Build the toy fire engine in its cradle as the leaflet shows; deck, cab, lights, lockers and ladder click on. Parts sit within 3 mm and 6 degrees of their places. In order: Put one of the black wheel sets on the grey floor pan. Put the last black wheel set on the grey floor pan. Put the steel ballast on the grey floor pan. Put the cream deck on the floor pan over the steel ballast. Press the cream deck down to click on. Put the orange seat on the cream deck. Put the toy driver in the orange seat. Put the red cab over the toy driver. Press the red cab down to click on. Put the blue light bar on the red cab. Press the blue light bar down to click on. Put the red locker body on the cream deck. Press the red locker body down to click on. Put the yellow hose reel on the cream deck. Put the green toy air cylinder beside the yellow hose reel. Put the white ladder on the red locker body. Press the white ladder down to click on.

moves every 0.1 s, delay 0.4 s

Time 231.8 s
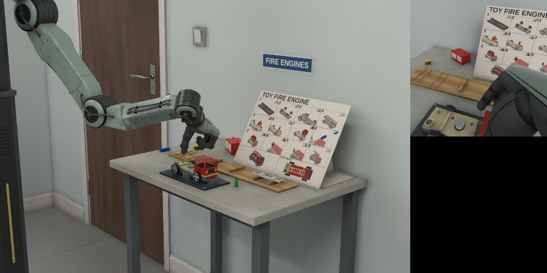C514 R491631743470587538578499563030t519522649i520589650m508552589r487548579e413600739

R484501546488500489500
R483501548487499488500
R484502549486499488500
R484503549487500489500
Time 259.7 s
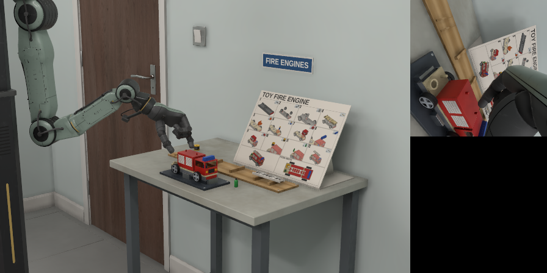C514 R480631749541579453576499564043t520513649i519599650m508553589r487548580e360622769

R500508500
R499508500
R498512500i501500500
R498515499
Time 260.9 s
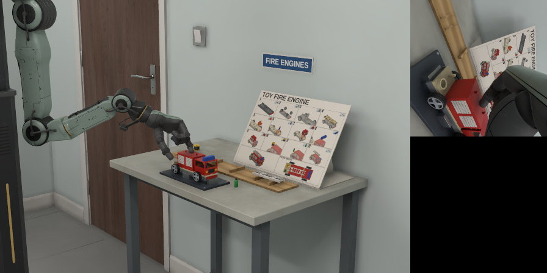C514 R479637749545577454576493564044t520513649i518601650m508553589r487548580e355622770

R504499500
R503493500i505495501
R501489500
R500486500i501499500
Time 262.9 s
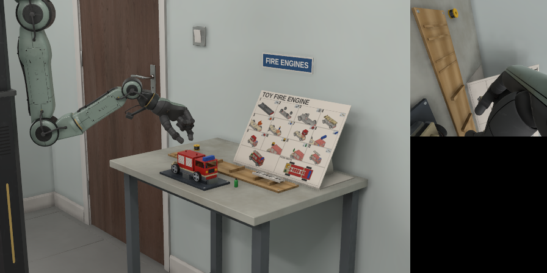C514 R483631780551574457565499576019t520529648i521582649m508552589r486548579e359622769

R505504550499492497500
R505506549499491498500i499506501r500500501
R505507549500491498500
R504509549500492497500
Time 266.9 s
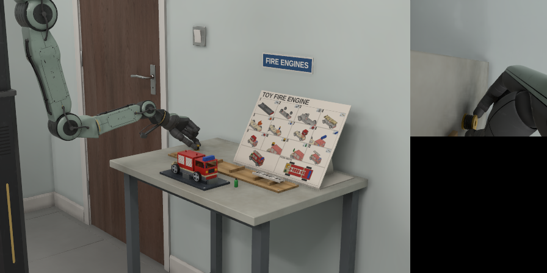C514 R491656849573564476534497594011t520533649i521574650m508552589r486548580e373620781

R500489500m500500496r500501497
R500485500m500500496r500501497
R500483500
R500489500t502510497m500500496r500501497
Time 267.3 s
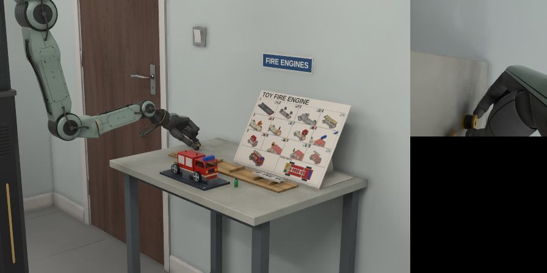C514 R491655849573564476534497594009t519535648i521574650m508552584r486549575e373620781

R500496500
hold
Rt501509498i502490497m500502499r500501498
R500499499
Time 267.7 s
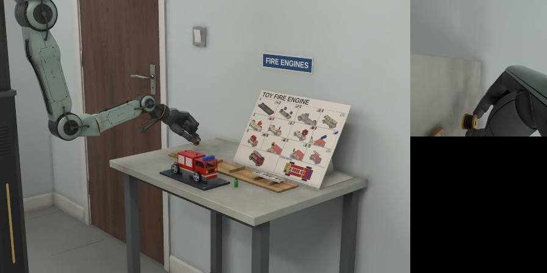C514 R491649849573564476534497594009t519534648i521574650m508552580r486550571e374620781

R500493496500502500500
R499487490500504500500
R497485480500508500500
R496485470500512500500
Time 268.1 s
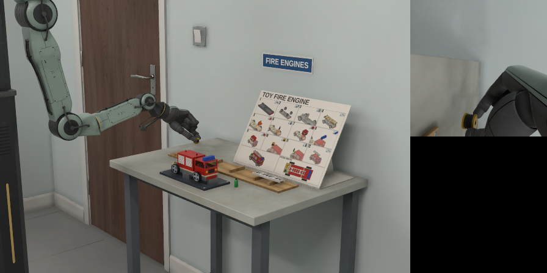C514 R491648849573564476534497594009t520535648i521574650m508553577r486551569e374620781

R496487464500515500500
R496489460500517500500
R495492458499518500500
R495493457499518500500
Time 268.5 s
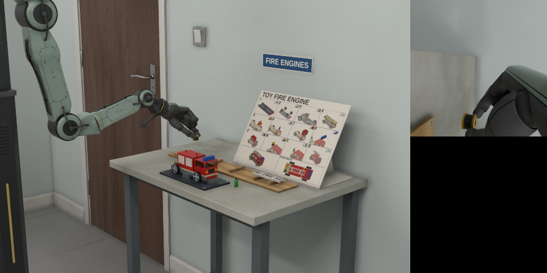C514 R490644844571564472540497592010t520534648i522574650m508554576r486551567e373620780

R496494456499518500500
R496496456499518500500
R496497457499517500500
R496497457500517499500
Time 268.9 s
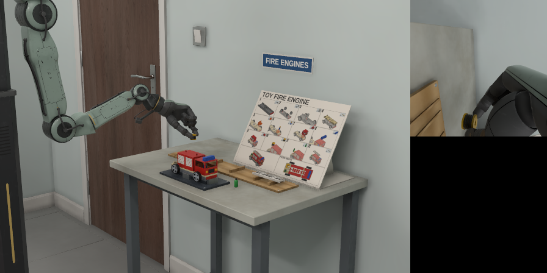C514 R488639826562565456560497580010t520534648i522574650m508554576r486551567e369621777

R496499457500518499500
R496500456499518500500
R496500456499518500500
R496502457499518500500
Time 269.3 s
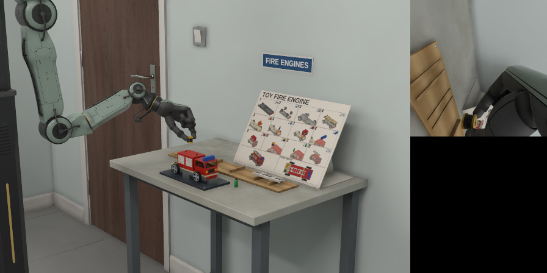C514 R486637806549565441578497562010t520534648i522574650m508554576r486551567e366621775

R497504461499516500500
R498505467499513500500
R498507476499510500500
R499508484499507500500
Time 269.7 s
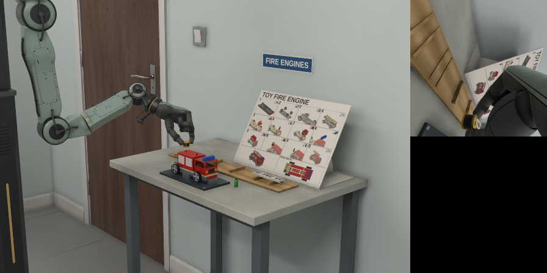C514 R483636787532565431592496539010t520534648i522574650m508554576r486551567e365622773

R499506493
R500502498
hold
hold
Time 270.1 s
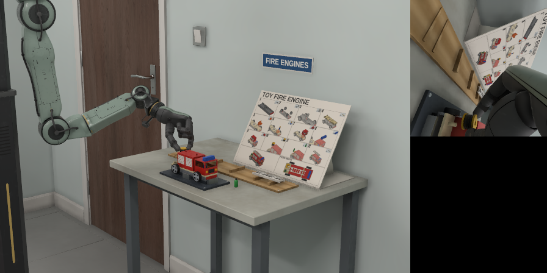C514 R481639772518564426598496520010t520534648i522574650m508554576r486551567e365622773

R500502500
R500505500501499500500
R500505499
R500504499
R500503500
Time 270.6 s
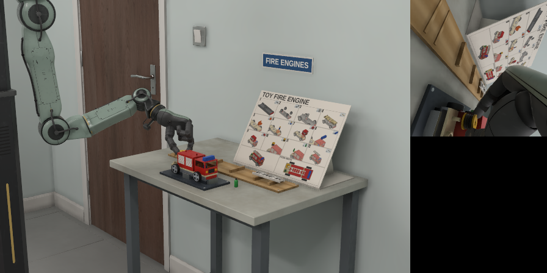C514 R481640770516564425598496517010t520534648i522574650m508554576r486551567e365622773

R500503500
R500503500
R500504500
R500505500
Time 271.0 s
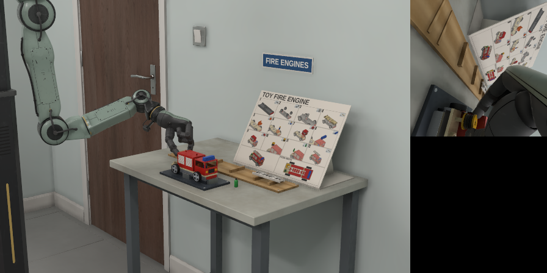C514 R481642770516565425598496518010t520534648i522574650m508554576r486551567e365622772

R500505500
R500505500
R500505500
R500504500
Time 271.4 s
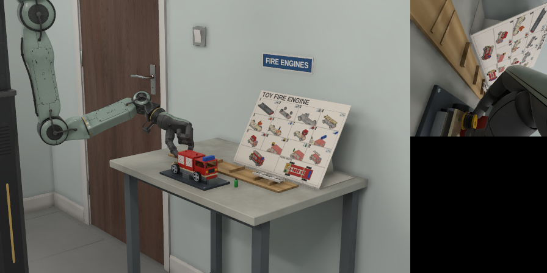C514 R481643770516565426598496518010t520534648i522574650m508554576r486551567e364622772

hold
R500500500
hold
Rt501508498i500494498
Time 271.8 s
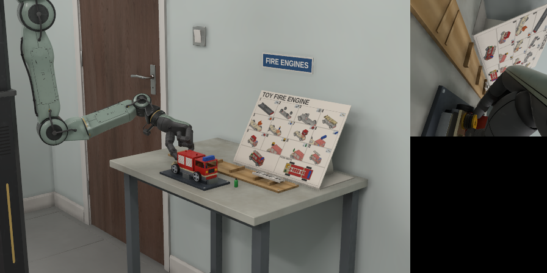C514 R481646770516565425598496518010t520534648i522574650m508554576r486551567e364622772

Rt500503500i500498500
Rt500499500i500501500
hold
Rt500499500i500501500
Ri500501500
Rt501497500i500504500
Rt501496500i500505500
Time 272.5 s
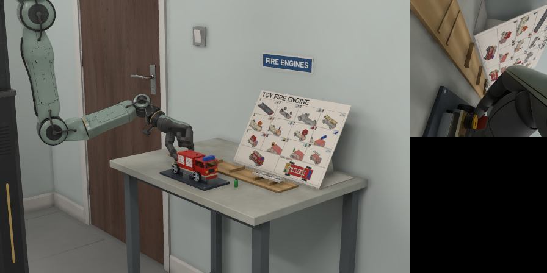C514 R481646770516565426598496518012t520533649i521574650m508554576r486551567e364622772

Rt500497500i499506500
Rt500500499
Rt500502500i499505501
R501497500t500502500i499505501
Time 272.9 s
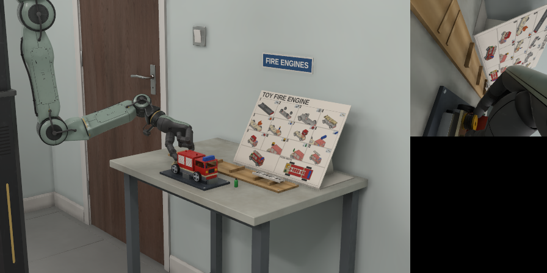C514 R481646770516565426598496518014t519532649i521575650m508554576r486551567e364622772

R501493500
R501488499i499505501
R500484499m500499504r500499503
R500481500i499500500m500499507r500498507
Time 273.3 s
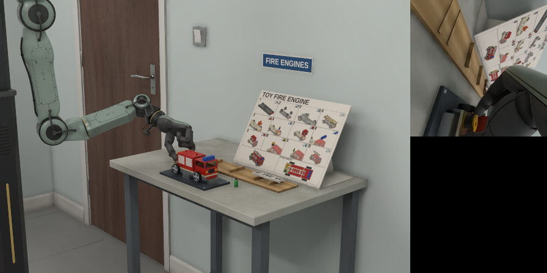C514 R481646770516565426598496518016t520530648i521578649m508554576r486551567e364622772

R500481501i500499500m500500507r500498509
R500488501m500500504r500498508
R500496500m500500503r500499505
Rm499500503r500500503
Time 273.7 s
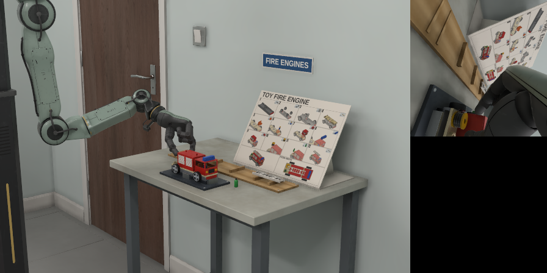C514 R481640770517565426598496518018t520531648i520582650m508553578r486550569e365622772

hold
R500499500t499501500i500497500m500499505
R505493498m500499504
R512487495500501499500t500510498i501488497m500500501r500500499
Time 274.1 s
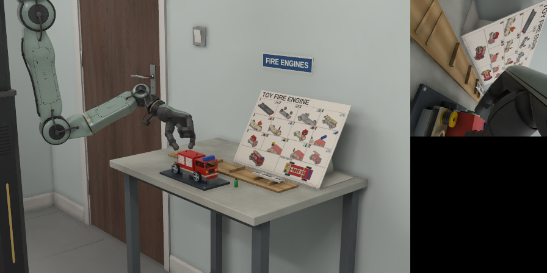C514 R481636770516565426598496518017t520531648i520582650m508553584r486548578e366622773

R524485490500502500500t500501500i500498499m500500501r500500501
R535486485500503500500t500501500i500497500
R543489481500504500500t501509498i501491498m500500498r500500498
R547492478500504500500t500499501i500503501m500501500r500499500
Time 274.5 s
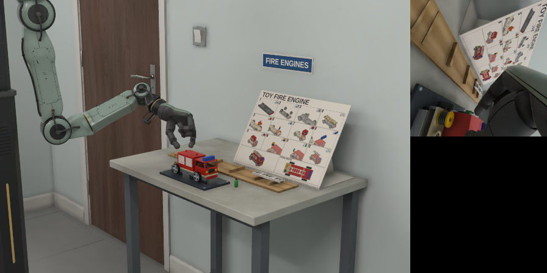C514 R483634769516565426598496518015t519532648i521579650m508552589r486549579e367621773

R549495474500505499500i499505501r500500501
R548498472500505499500m500500502r500500501
R545502469500505499500
R542506465500506499500
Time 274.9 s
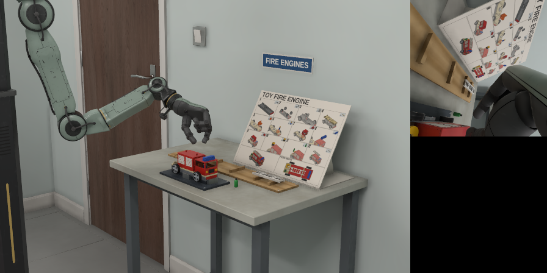C514 R498629762512565425599496513003t520539647i522570648m508552588r486549579e381619776

R534513461500507499500
R525520459500507499500
R513527465500506499500
R503530474500505499500
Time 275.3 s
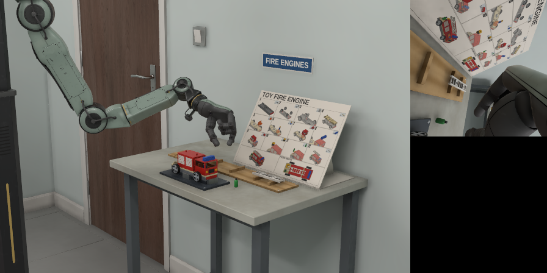C514 R518628749506564424600496504012t519534649i520578650m508553590r486548580e401612777

R498528485
R497521494500501500500
R498512499
hold
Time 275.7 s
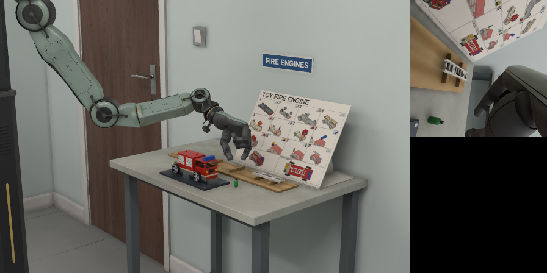C514 R527638733497564424600496493012t519534649i520578650m508553590r486548579e412606772

hold
hold
R500506500
R500512500
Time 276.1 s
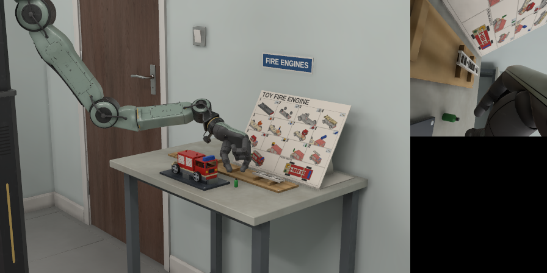C514 R527645730496564424600496491012t519534649i520578650m508553590r486548579e412606771

R500516499
R500517499
R500515499
R500511499
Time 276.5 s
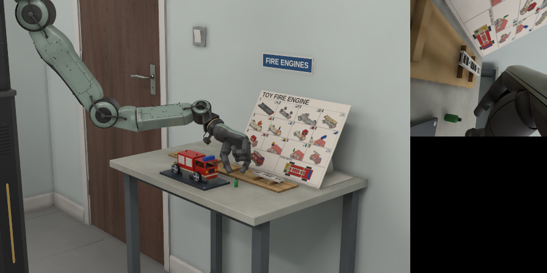C514 R527647730496565424600496491012t519534649i520578650m508553590r486548579e412606771

R500507500
R500505500
hold
hold
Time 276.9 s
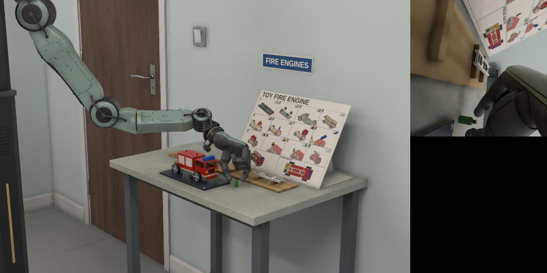C514 R527654730496564424600496491012t519534649i520578650m508553590r486548579e413606771

R500499500499500499500
hold
hold
Rt500503500i500498500
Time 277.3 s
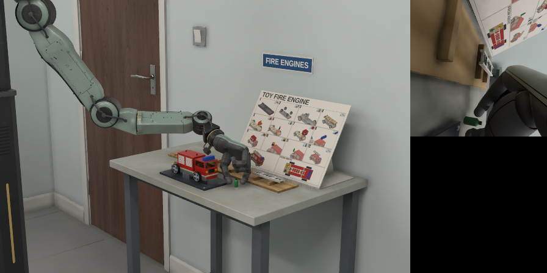C514 R527656730496564424600496491012t519534649i520578650m508553590r486548579e413606771

Rt500507500i501495500
Ri501494500
Rt500506500i501494500
Rt500505500i500495500
Rt500505500i500495500
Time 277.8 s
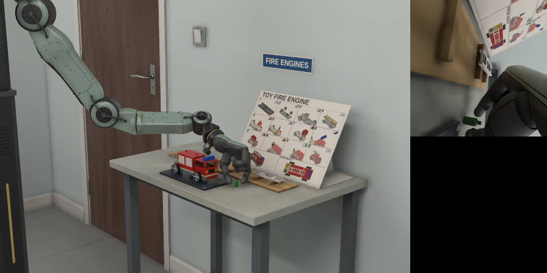C514 R527655730497564423599495491011t519534649i520577650m508553590r486548579e413606771

Rt500502499i500497499
Rt501506498i501494498m500500498r500500499
Rt501509496i502490496m500499496r500500496
Rt501511497
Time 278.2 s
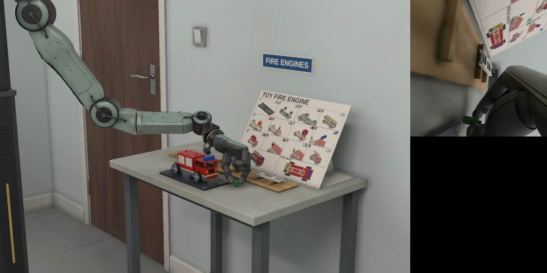C514 R527655730497564423599495491001t519541649i521571651m508553590r486548579e413606771

Rt501511497i502490497m500500496r500500496
R500499500m500500496r500500497
R500497500m500500496r500500497
R500493500m500500496r500501497
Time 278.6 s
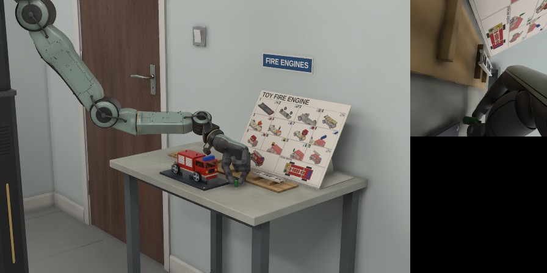C514 R527655730497564423599495491000t519542649i522569650m508552588r486548578e413606771

R500489500
R499485500t502510497m500500496r500501497
R499483500
R500489500m500500497r500501497
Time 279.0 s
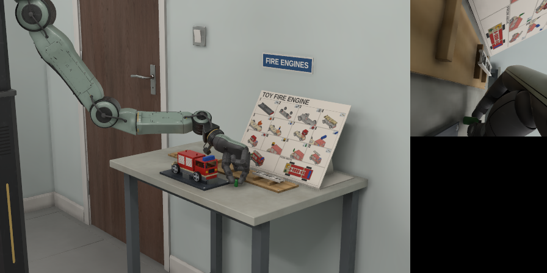C514 R527655730497564423599495491000t519543649i522569650m508552583r486548573e413606771

hold
R500500500m500501498r500501498
hold
R500498500
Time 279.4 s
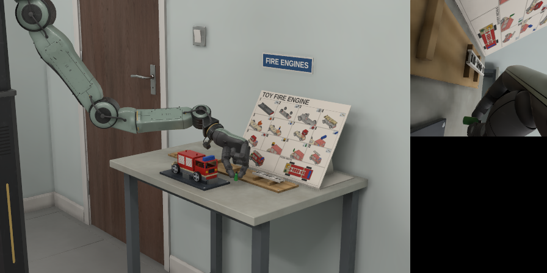C514 R527649730497564423599495491000t519543649i522569650m508552579r486550570e412606771

R500490500500499500500
R499481501
R495469503500497500500
R491461505500494500500
R487460507500490500500
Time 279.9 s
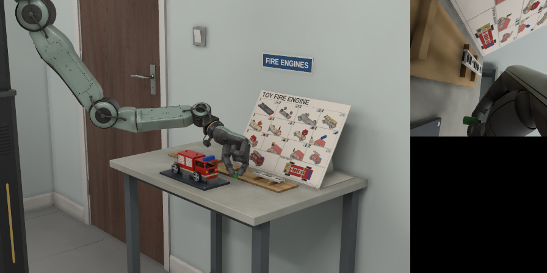C514 R527648730497564423599495491000t519543649i522569650m508553576r486551568e412606771

R483462509500487501500
R480466511500485501500
R477471512500483500500
R476476513500482500500
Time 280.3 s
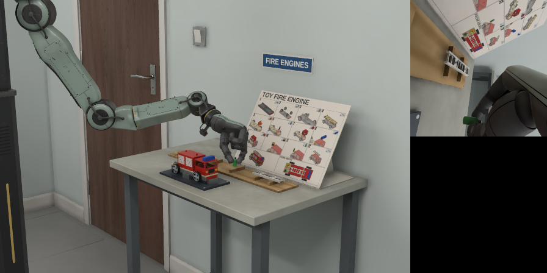C514 R525635731501564423600495497000t519543649i522569650m508553576r486551567e409608771

R475480514500482500500
R475485514500481500500
R475489513500481501500
R475491513500481501500
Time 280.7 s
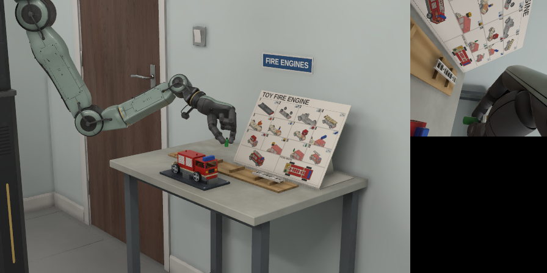C514 R517620736518564426598495520000t519543649i522569650m508553576r486551567e398614769

R476494513500481500500
R476497513500481500500
R476500513501481500500t503510497m500501499r500501500
R476502512501481501500
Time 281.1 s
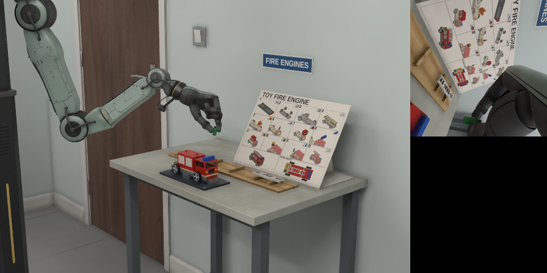C514 R507613743539564434588495547000t519543649i522569650m508553576r486551567e386618768

R476505512500481501500
R476508512500481500500
R476510513501481500500
R477514513501481501500
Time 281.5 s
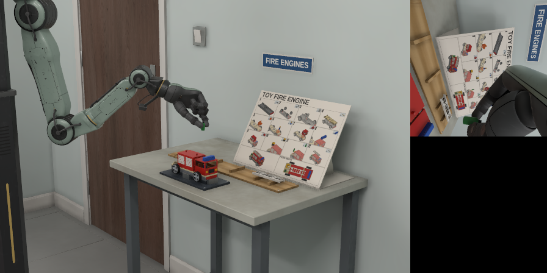C514 R497611749557563448571495570000t520543649i522569650m508554576r486551567e375620767

R477518512501481501500
R477526511500481501500
R478535512500481501500
R481540510501484501500
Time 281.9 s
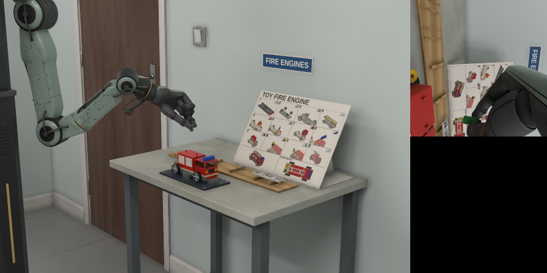C514 R487613756570563466548495588000t520543649i522569650m508554575r486552567e366622767

R487541507501489501500
R492536504500493501500
R496527502
R498517501
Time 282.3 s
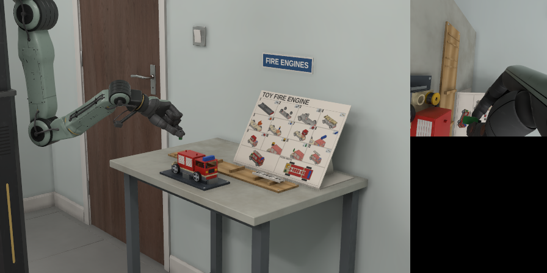C514 R477624762576563487521495598000t520543649i522569650m508554575r486552567e359622769

hold
R500501500
hold
hold
